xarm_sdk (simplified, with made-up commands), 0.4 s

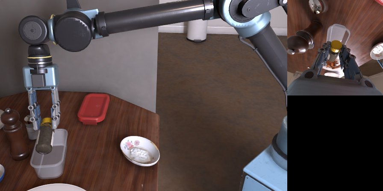R 720 737 134, -25 19 -95, -58 -81 -1, 37. Camera 29 980 645, 63 -56 -53, -66 -75 0
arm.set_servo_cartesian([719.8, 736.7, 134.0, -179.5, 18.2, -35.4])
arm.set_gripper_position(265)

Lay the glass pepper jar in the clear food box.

arm.set_servo_cartesian([718.9, 736.4, 130.2, -179.4, 18.1, -35.4])
arm.set_gripper_position(197)
